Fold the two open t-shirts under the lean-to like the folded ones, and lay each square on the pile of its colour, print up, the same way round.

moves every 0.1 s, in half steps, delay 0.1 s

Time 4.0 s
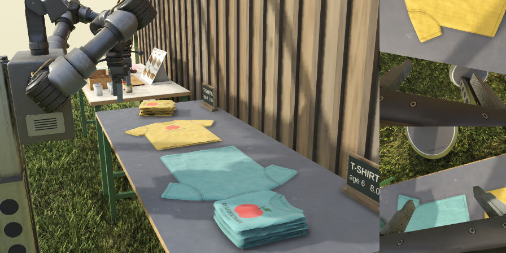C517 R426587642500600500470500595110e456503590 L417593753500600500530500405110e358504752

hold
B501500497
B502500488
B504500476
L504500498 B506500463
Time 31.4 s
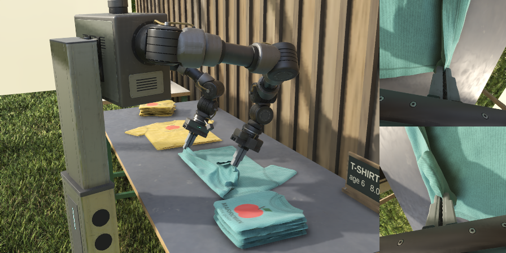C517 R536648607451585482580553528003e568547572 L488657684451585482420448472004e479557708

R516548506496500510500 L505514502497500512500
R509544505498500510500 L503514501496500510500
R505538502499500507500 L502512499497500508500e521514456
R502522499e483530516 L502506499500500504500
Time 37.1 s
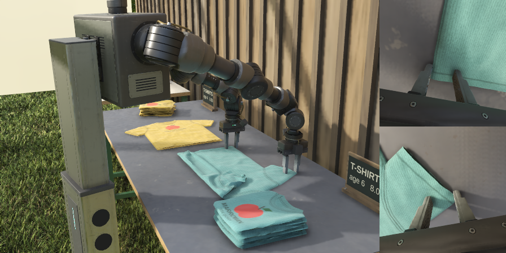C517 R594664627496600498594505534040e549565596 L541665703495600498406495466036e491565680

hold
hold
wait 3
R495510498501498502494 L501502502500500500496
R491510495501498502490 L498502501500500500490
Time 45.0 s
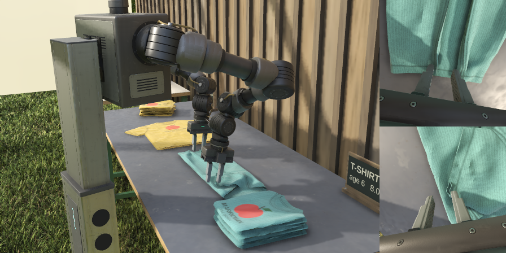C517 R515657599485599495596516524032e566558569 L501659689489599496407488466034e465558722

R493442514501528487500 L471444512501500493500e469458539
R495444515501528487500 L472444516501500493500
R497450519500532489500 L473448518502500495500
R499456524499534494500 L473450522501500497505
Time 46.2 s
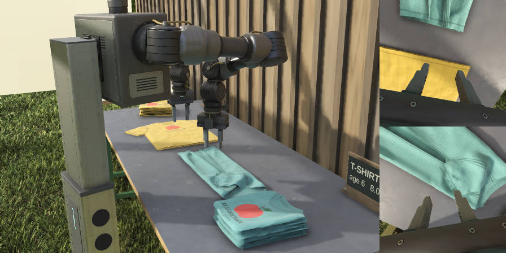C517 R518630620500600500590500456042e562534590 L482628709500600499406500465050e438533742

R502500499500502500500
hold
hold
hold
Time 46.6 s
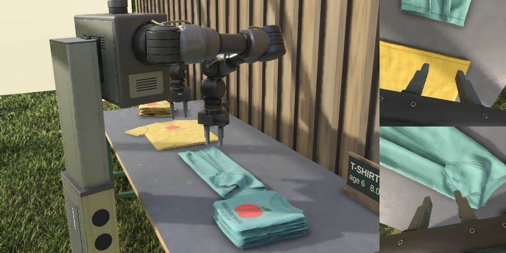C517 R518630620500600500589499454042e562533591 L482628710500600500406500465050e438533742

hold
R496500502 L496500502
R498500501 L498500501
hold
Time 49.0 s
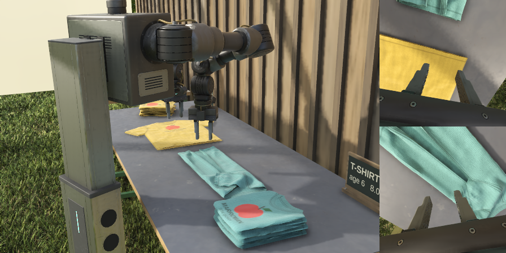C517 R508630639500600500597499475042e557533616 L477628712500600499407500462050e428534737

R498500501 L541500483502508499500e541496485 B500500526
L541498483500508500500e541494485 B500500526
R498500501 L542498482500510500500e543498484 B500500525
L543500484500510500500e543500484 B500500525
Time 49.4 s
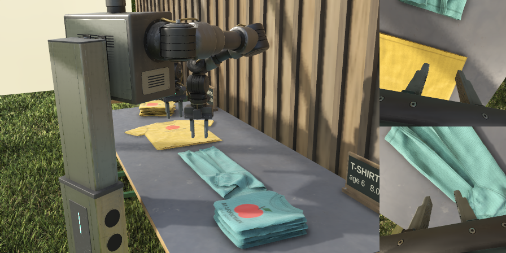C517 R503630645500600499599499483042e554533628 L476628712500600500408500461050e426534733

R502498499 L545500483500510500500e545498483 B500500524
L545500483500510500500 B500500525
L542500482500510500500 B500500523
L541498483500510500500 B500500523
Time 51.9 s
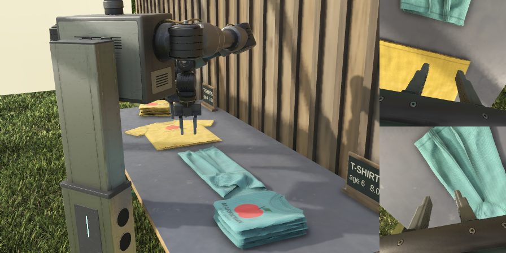C517 R493630657501600500600499500042e546534651 L481628710500600499406500465050e427535719

R542508537496522502500 L500512478498470496497
R552510545494528502500 L502516473496462495500
R549512544494528502500 L504514474496460495500
R547512543496530502500 L503516477496460495500
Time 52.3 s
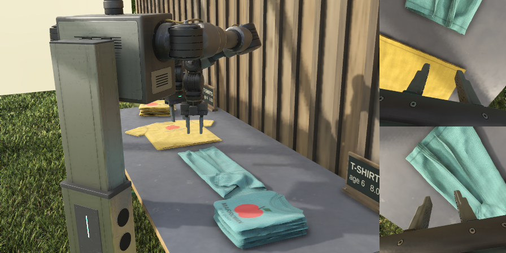C517 R501632664499600497599500484042e551534647 L482630706503600498416501446047e425538719

R542512543497530503500 L502516475496462495500
R540512542497528503500 L503518477496462495500
R536516539496528502500 L503518477498462494500
R533518536496528502500 L503520477498462494500
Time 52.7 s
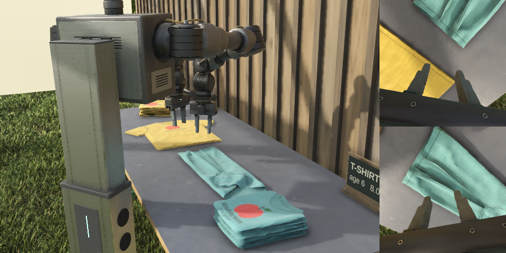C517 R510635672496600494593502465042e555536644 L482634701507600497434502425047e424544719

R526518535496528502500 L504520479496462495497
R521516534496528502500 L505520481496462495500
R518516532494528502500 L505520481497462497500
R512518529494528502500 L507522480497462497500
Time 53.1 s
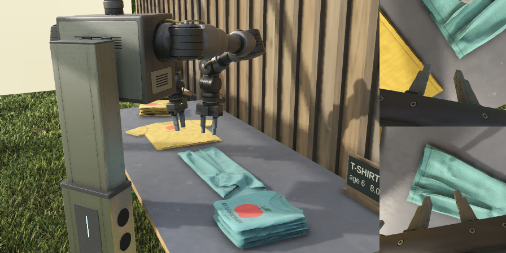C517 R515638680493599492584502446042e554539644 L483638697511599497457502410044e422550718

R507520527496528502500 L509522481498462494500e499522494
R503520527497528499500 L507524480497464497500
R502522525497528497500 L505524481496466500500
R499522524497528497500 L507524482494466501500
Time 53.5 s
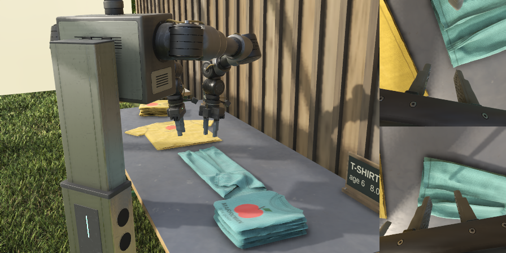C517 R517643686491599490570499429042e550544647 L485643692513599498485500401044e423556716

R499524522497528497500 L507524482494466501500
R499526522496526495500 L507526482494466501500
R499528522496526495500 L508526483496466500497
R498530520496526495500 L508528483496466500500
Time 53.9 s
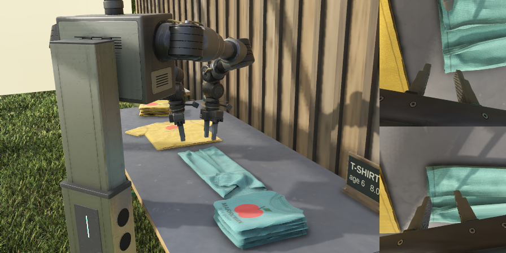C517 R517648690491599489555495417042e543549650 L486649689514599497509496401044e424562713

R496530521496526495500 L511528485496468500497
R495530519496528495500 L511530485494468501500
R496528517498526496500 L511528485494468501500
R498518510499516498500 L505518491497480499500
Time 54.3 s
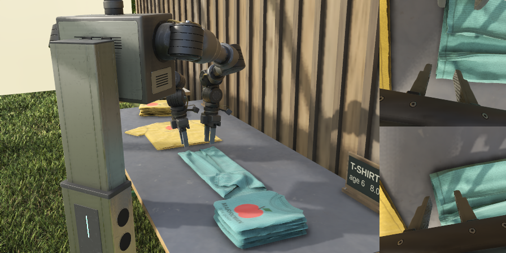C517 R516654694492599487540492409042e537553652 L488654686514599496530492405041e425567710

L503506497500492500500
R501500502 L500500500
hold
hold
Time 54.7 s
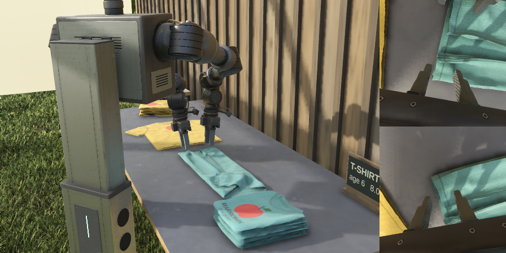C517 R516655695491599488535491407042e534556653 L489656685514599497536492407041e425569709

hold
hold
L502498499
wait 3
R502510499 L499510498
R504520498 L496520495
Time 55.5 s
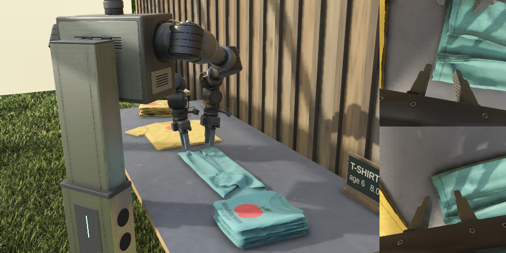C517 R516656695491599488536491407042e534556653 L489655685514599497536492407041e426569709

R503526497 L495526493
R503524497 L496524495
R503520497 L498522496
R501518497 L498518496
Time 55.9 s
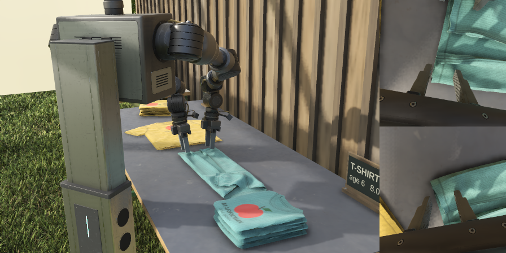C517 R517660695491599488536491407042e532559652 L488661684514599497536492407041e425572707

R502516499 L501516497
R500512500 L499512498
R500508500 L499508498
L499506498
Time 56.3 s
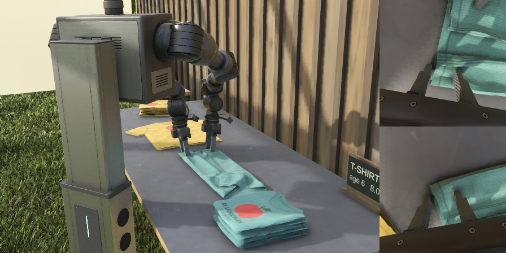C517 R517663694491599488536491407042e530561652 L488663684514599497536492407041e425574706

R500504500 L500504500
L500502500
hold
hold
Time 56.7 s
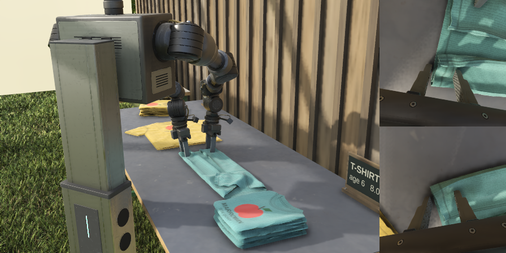C517 R517664694492599488536492407042e530561652 L488664684514599497535492407041e425574706

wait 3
R500502496500500500494 L501500497500500500495
R501502493500500500488 L504502494500500500489
R502502490 L505502491
R504502490500500500482 L503500492500500500490
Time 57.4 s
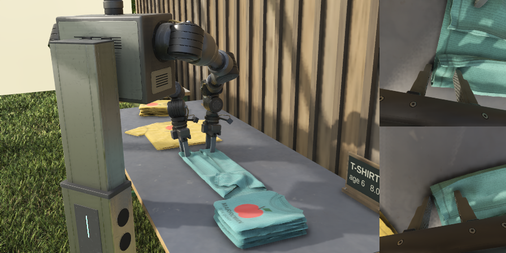C517 R517664694492599488536492407042e531561652 L488664683514599497536492407040e425574706

R503502492500500500500 L501502493500500500493
R503504492500500500493 L501502493500500500490
R503504492 L502502495500500500490
R503504492500500500494 L504502494500500500490
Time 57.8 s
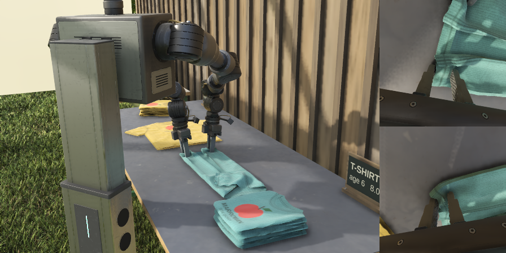C517 R518664692492599488535491407017e533561651 L489664682514599496536491407028e426575705

R503504492 L504502494500500500490
R504506494500500500496 L504504494500500500491
R504506494 L502504495500500500497
R502506495
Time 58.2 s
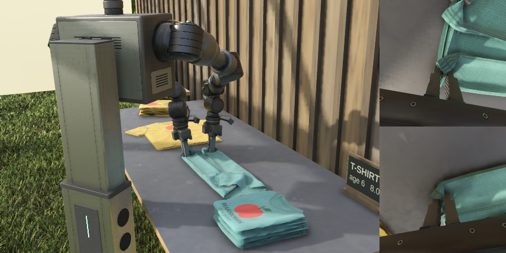C517 R518664691492599488536492407009e535561650 L489664680514599496536491407010e427575704

hold
hold
hold
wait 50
R504494494503500503500 L502492495496504500500e502488506
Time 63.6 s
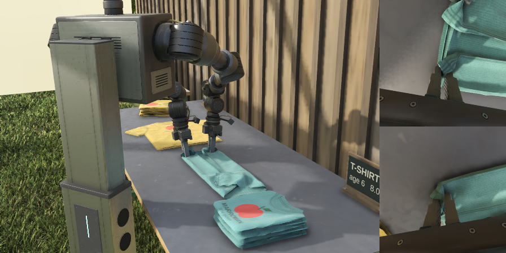C517 R518664691492599488536492407008e536561650 L490664680515599496535491407008e427575704

R505482491508500508500 L503478492494506501500
R505468491510502509500e563474473 L503466492491508499500
R503460492510502509500 L502460490491508499500
R503452488510500509500 L502452490491508499500
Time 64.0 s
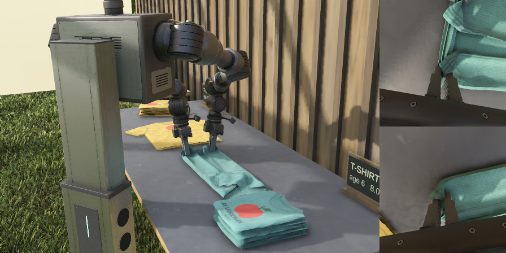C517 R519659689488599494535498406008e547557645 L490659678514599491531487406008e427571707

R505446485512500508500 L503448488491508499500
R508442479512500508500 L507444480491508499500
R511442474510500509500 L511444474491508499500
R514442466510498509500 L515442463490508498500e521456508
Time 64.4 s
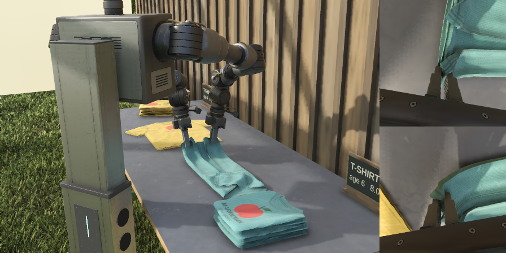C517 R520650687483599501535507407008e557552639 L491650676514598485527482405008e427568709

R516440461510498509500 L515440459492510497500e527448508
R516442452510500509500 L516440452493510499500
R519446446510500509500 L519446446491508499500e533462495
R521452443510500509500 L521452443490508498500e534460492
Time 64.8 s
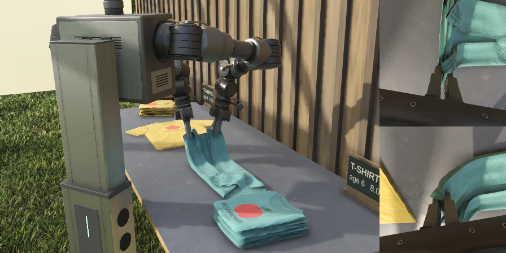C517 R523636677477597509535517408008e573545622 L495636666515596478520475405008e434557709

R521456443510498509500 L523456442490508498500e532468489
R521462443510498509500 L521462443490508498500
R522468445510498509500 L520468444490510498500
R519474448510500509500 L519472448490510498500
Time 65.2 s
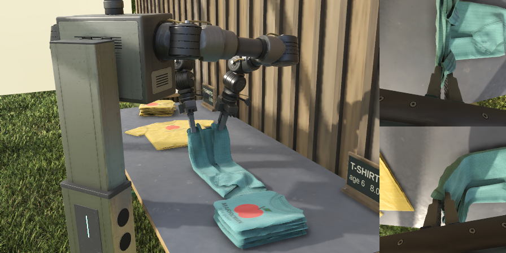C517 R527628667472595516535525410008e581542610 L499628656515595472515469406008e438553707

R516478452510500509500 L518478451490508498500
R515484459510498509500 L515484459490508498500
R513488469510498509500 L512488467492508497500
R506494482 L507494482495506498500
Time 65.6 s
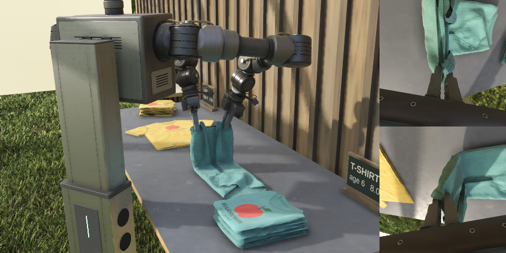C517 R531624657467591523533534412008e587541593 L502624646514592465508463407008e443552704

R501498493503500501500 L502498495
hold
R499500503
hold
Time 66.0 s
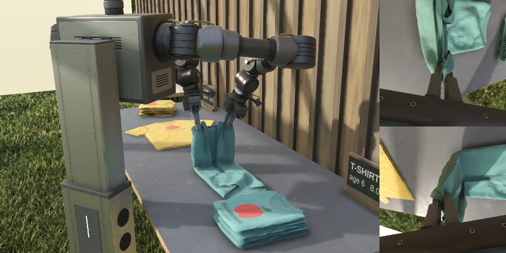C517 R532623654465590526533537413008e588541587 L503623644514591462505461408008e444553703

hold
hold
hold
hold
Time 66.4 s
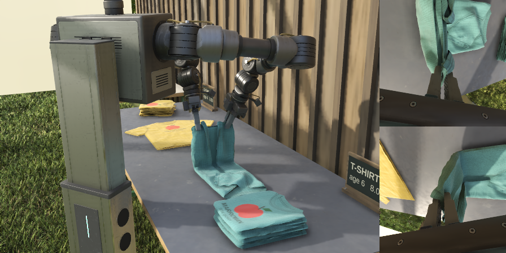C517 R532623654465590525533537413008e588541587 L503623644514591462505461408008e444553703

hold
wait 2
R498500501 L498500501
R497500503 B500500498
L496500502500498500500 B500500496
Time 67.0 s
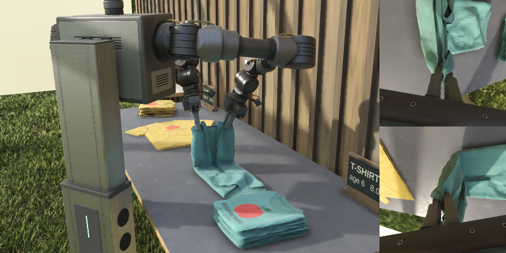C517 R532623655465590525533537413008e588541588 L503623644514591462505461408008e444553703

R497500503500498500500 B500500494
R497500503 L497500503 B500500492
R496500506500498500500 L497500503500498500500 B500500490
R495500509500498500500 L494500507 B500500489
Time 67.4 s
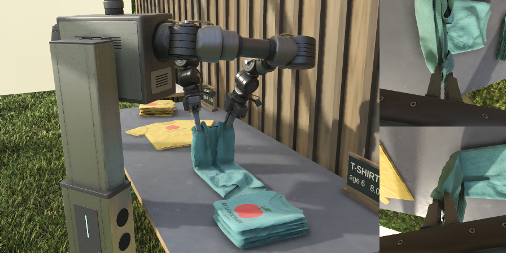C517 R532623653465590526532537413008e587541586 L504623643514591462505461408008e445553704

R492500512500496500500 L493500509500496500500 B500500488
R489500515500496500500e497492523 L490500513500496500500 B500500487
R488498518500496500500e496494526 L490500513500496500500 B500500485
R486498519500494500500 L488500514500494500500 B500500484
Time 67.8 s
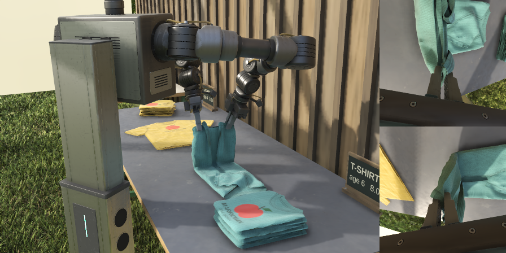C517 R533623653465590526531537413008e587540584 L504623643513592462504461408008e447553705

R484500520500494500500 L488498514500494500500 B500500482
R485500521500494500500 L487500514500494500500 B500500481
R484500524500494500500 L485500517500494500500 B500500480
R483500527500492500500 L484500520500492500500 B500500480
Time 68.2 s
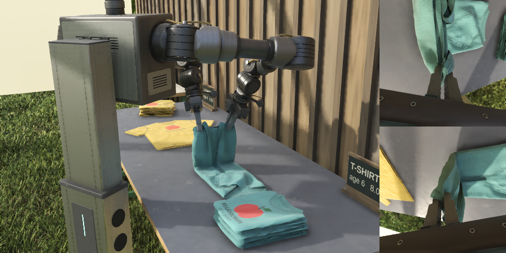C517 R534623651465590526530537412008e585541582 L505623642513592462503461408008e450554706

R482500529500492500500 L485500521500492500500 B500500479
R480498530500492500500 L483500520500492500500 B500500477
R480498530502492499500 L483500522500492500500 B500500476
R478500531502490499500 L483498522500492500500 B500500476
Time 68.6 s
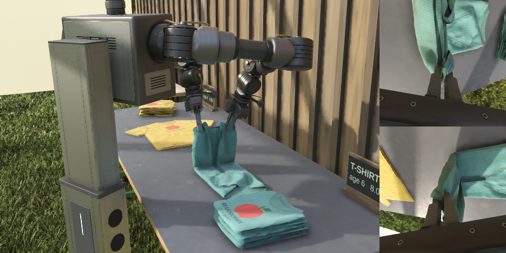C517 R534623651466590527530537412008e583542579 L505623641513592462502461408008e453555709

R479500533500490500500 L482498523500490500500 B500500475
R478500535500490500500 L480500524498490501500e472498525 B500500475
R476498536500490500500 L480500526498490501500 B500500474
R476500536500490500500 L481500528500490500500 B500500475
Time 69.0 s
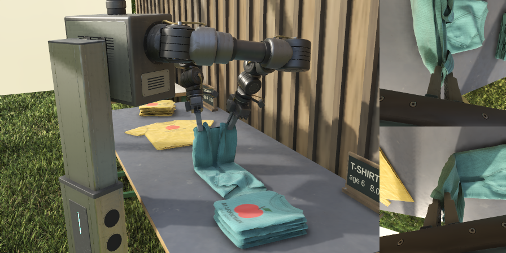C517 R534623650466590527530537412008e581542578 L505623641513591461502461408008e456555712

R477500538500490500500 L480500526500490500500 B500500474
R476500536500490500500 L480500526500490500500 B500500475
R474498537500490500500 L479500526500490500500 B500500474
R476500536500490500500e486496545 L479500526500490500500 B500500475
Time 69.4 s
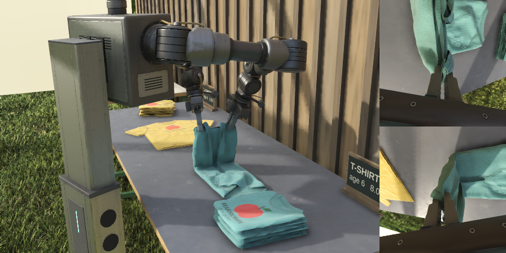C517 R534623650465590527530537412008e577542576 L506623641513591461502461408008e460555715

R476500536500490500500e486494545 L479500528500490500500 B500500475
R476500536500490500500e486498543 L480500526500490500500 B500500476
R476498536500490500500e485498546 L480500526500490500500 B500500476
R478500535500490500500e485498541 L480500526500490500500 B500500477
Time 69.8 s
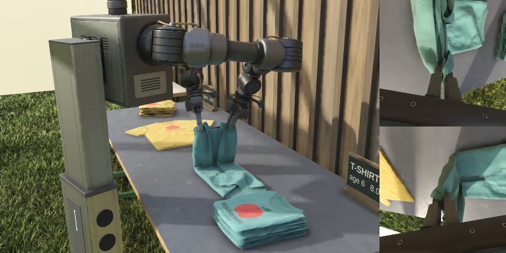C517 R534623651465590526530537412008e573542575 L505623641513591461502461408008e464556718

R477500534502490499500e486498543 L480500526500490500500 B500500477
R477500534502492499500 L482500523500492500500 B500500478
R479498533500492500500 L482500523500492500500 B500500479
R481498532500492500500 L483500522500492500500 B500500481
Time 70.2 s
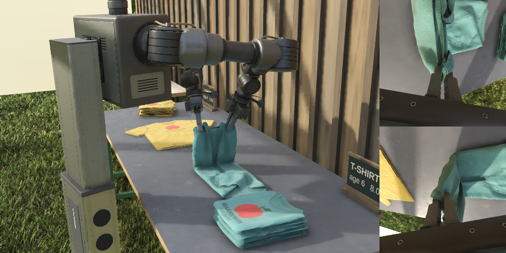C517 R534623651466590527530538412008e570541575 L505623641513591461502461408008e466556720

R480500530500492500500 L483500522500492500500 B500500482
R479500528500492500500 L485500521500492500500 B500500483
R483500527500492500500 L484500520500492500500 B500500484
R484498524500492500500 L485498517500492500500 B500500485
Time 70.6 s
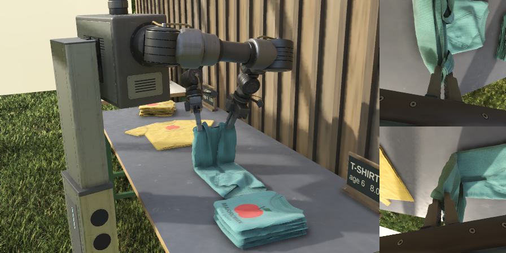C517 R534623652465590526531537412008e566541575 L505623642513591462503461408008e469557722

R484500524500494500500 L487498514500494500500 B500500486
R485500521500494500500 L488500514500494500500 B500500488
R486500519500494500500 L488502514500494500500 B500500490
R488498518 L488500514500494500500 B500500491
